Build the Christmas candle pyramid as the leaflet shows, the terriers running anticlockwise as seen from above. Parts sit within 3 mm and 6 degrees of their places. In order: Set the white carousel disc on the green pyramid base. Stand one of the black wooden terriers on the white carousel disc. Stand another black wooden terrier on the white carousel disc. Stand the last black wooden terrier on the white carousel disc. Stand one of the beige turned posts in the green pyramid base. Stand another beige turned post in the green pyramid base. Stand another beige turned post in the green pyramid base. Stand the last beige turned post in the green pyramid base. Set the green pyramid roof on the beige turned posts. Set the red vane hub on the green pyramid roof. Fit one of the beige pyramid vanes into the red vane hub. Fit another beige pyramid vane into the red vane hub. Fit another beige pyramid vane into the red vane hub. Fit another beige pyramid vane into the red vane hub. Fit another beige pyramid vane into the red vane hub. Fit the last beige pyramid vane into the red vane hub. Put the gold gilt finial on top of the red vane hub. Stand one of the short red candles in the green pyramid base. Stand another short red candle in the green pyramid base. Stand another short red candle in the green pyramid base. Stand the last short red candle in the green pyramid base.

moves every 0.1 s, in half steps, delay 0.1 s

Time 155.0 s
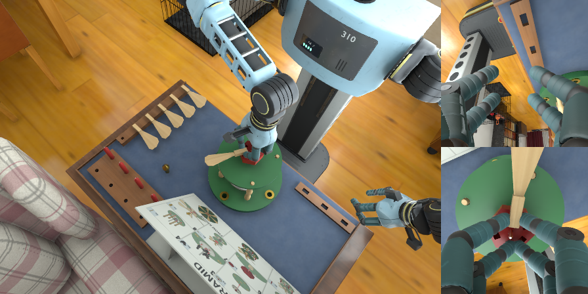C564 R519672329493600500456497590005t519490630i519511630m481505630r481495630e488606396 L594689296481590540409500458033t519524631i519475631m481475631r481524631e672636310

hold
hold
Ri499464475m500469477
Ri499464475
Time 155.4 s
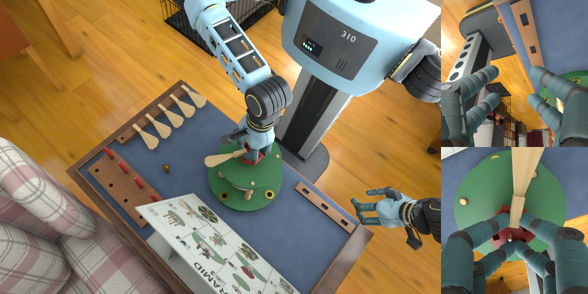C564 R519673329497600501456498590005t519489630i519511630m481505630r481495630e487608397 L594689296481590540409500458033t519524631i519475631m481475631r481524631e672636310

Ri499464474
Ri499464474
Rt500516493i499471483m500475484r500524484
Rt500506498i500489496m500491496r500509496
R500500504t500499500i500501500m500501500r500499500
Rt500497500i500503500m500503500r500497500
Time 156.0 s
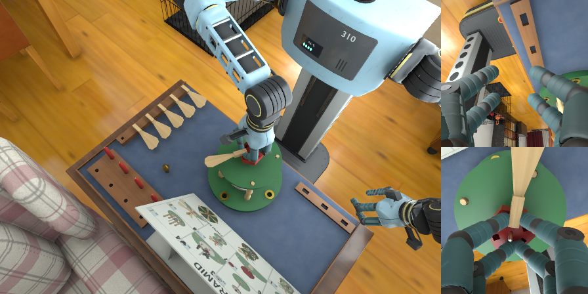C564 R519673329497600501456498590007t519489630i519512631m481505630r481494630e487608397 L594689296481590540409500458033t519524631i519475631m481475631r481524631e672636310

R500496502t500496500i500505500m500505500r500495500
R500478502t500487500i500513500m500516501r500484501
R496460508500502500500i500511500m500516501r500484501
R481456530498508498500t500494500i500506500
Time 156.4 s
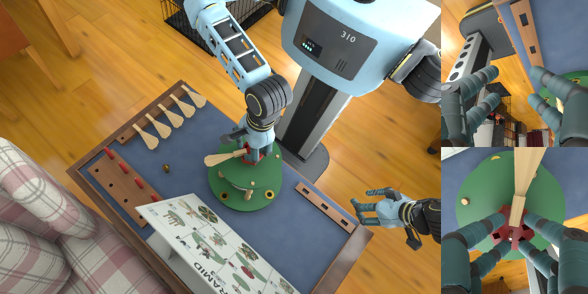C564 R519671329497600501456498590025t519479631i519521631m481515631r481485631e487607397 L594689296482590540409500458033t519524631i519475631m481475631r481524631e672636310

R459470557494518494500e461482569
R438498579490528490500
R428524591490536486500
R426540593490540484500
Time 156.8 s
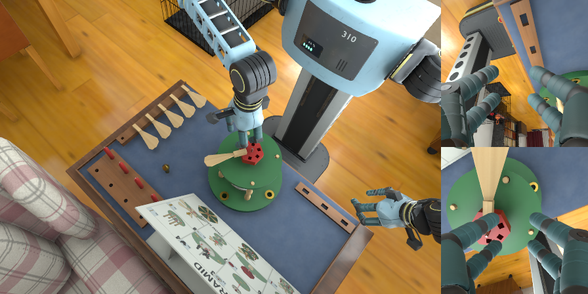C564 R512667338500600497467503594032t519476631i519524631m481524631r481476631e481605407 L594689296481590540409500458033t519524631i519475631m481475631r481524631e672636310

R430544589490542482500
R434542583490542480500
R438540579492542480500
R440538577494540480500
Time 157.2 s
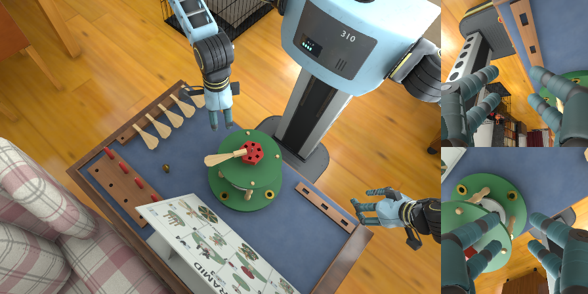C564 R499674353510599488493512599032t519476631i519524631m481524631r481476631e471611430 L594689296481590540409500458033t519524631i519475631m481475631r481524631e672636310

R442538577494540480500e498542610
R442538577496540478500
R441538575496540478500
R441538575496540478500
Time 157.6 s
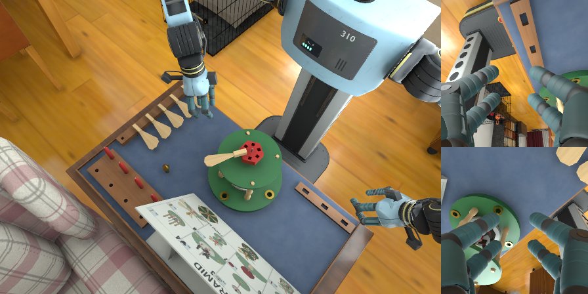C564 R489681366519596481519516597032t519476631i519524631m481524631r481476631e470619450 L594689296481590540409500458033t519524631i519475631m481475631r481524631e672636310

R439538575498538478500 L500500502
R440540577498538476500
R438542579499538474500
R434544585499538474500
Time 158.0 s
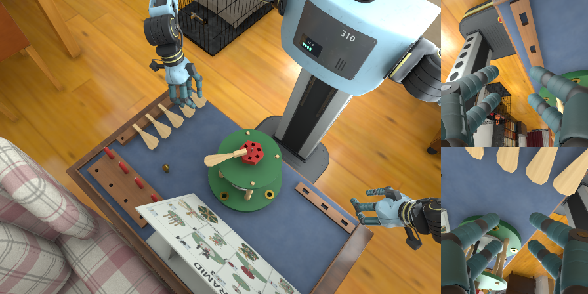C564 R478688379527592473544513589032t519476631i519524631m481524631r481476631e474628468 L594689296481590540409500458033t519524631i519475631m481475631r481524631e672636310

R430546587501536474500
R430552589502534476500
R436560581502530478500
R459564557502522484500
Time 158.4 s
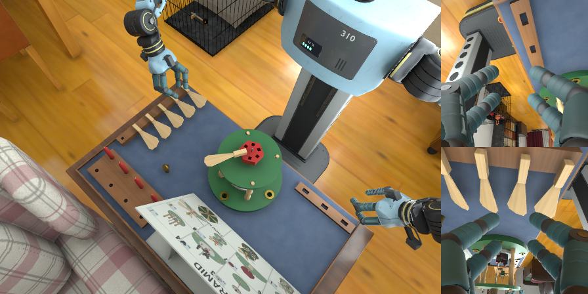C564 R466697394535587466564504577032t519476631i519524631m481524631r481476631e481634479 L594689296481590539409500458033t519524631i519475631m481475631r481524631e672636310

R483562528502512492500
R498542508
R502522500
hold
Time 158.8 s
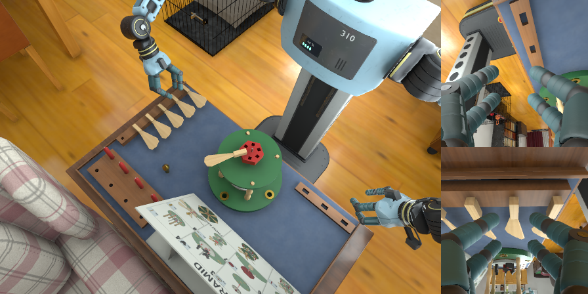C564 R462706399538585464570500572032t519476631i519524631m481524631r481476631e482636480 L594689296482590539409500458033t519524631i519475631m481475631r481524631e672636310

R502500502500500500500
hold
hold
R506512496t500504501i500495500m500495500r500505500
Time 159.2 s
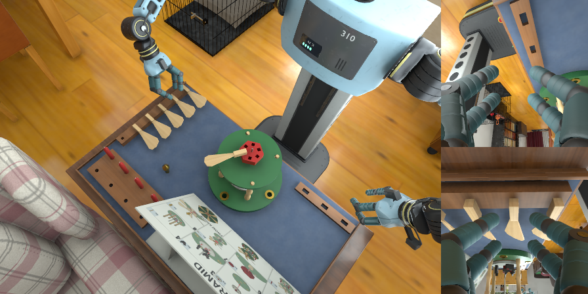C564 R462707399538585464570500572032t519476631i519524631m481524631r481476631e482636480 L594689296482590539409500458033t519524631i519475631m481475631r481524631e672636310

R510526492
R510530492t500505500i500495500m500495500r500505500
R508526494t500506500i500495500m500495500r500505500
Rt500506500i500495500m500495500r500505500
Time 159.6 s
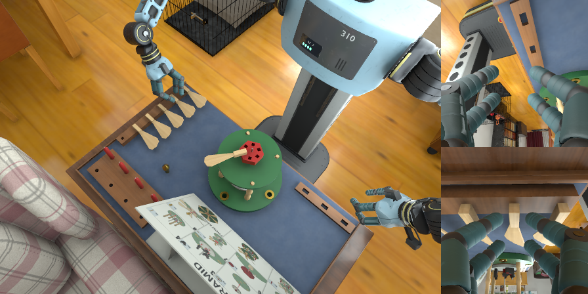C564 R463711398538585464569500572022t519481631i519519631m481519631r481481631e481636478 L594689296482590539409500458033t519524631i519475631m481475631r481524631e672636310

Rt500505500i500495500m500495500r500505500
Rt500506500i500495500m500495500r500505500
Rt500506500i500495500m500495500r500505500
Rt500503500i500495500m500495500r500505500
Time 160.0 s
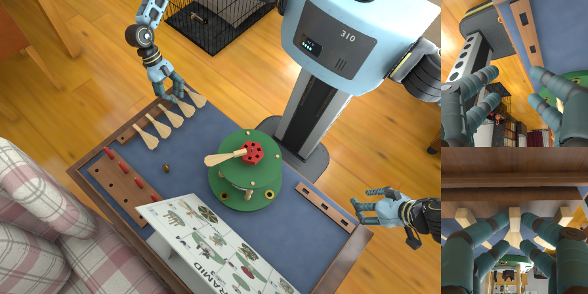C564 R463712398538585464569500572010t519488632i519514631m481513631r481487631e480636478 L594689296482590539409500458033t519524631i519475631m481475631r481524631e672636310

Rt500500499i500500499m500495500r500505500
Ri500500499m500495500r500505500
Rm500495500r500505500
Rt500506498i500491497m500493497r500506497
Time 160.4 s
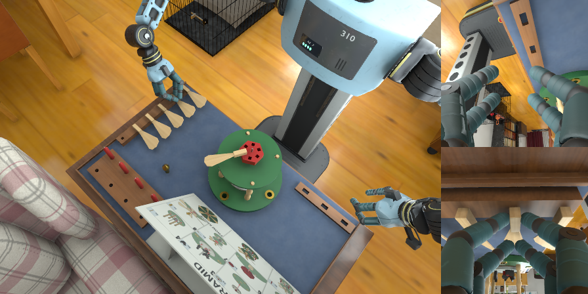C564 R463712398538585464570500572010t519488631i519514631m481508631r481493631e480636478 L594689296482590539409500458033t519524631i519475631m481475631r481524631e672636310

Rt500515493i500477489m500480488r500519488
Rt500523488i500466480m500470478r500530479
Rt500524486i500465477m500468476r500531477
hold
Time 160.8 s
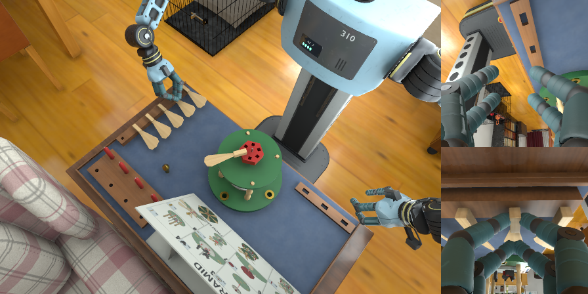C564 R463712398538585464570500572005t519490630i519512631m481505630r481495630e480636478 L594689296482590539409500458033t519524631i519475631m481475631r481524631e672636310

Rt500523487
hold
hold
hold
R502500500
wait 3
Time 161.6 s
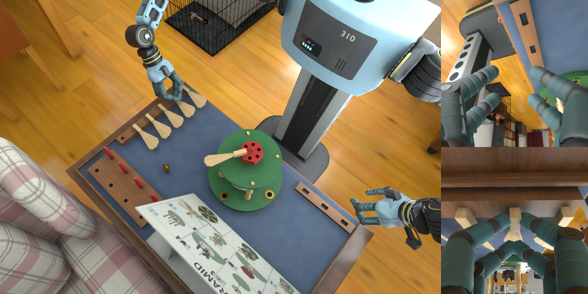C564 R463712398538585464570500572005t519490630i519512631m481505630r481495630e480636478 L594689296482590539409500458033t519524631i519475631m481475631r481524631e672636310

R502494500
R502488500
R502480500
R504470500
R510456498502498500500
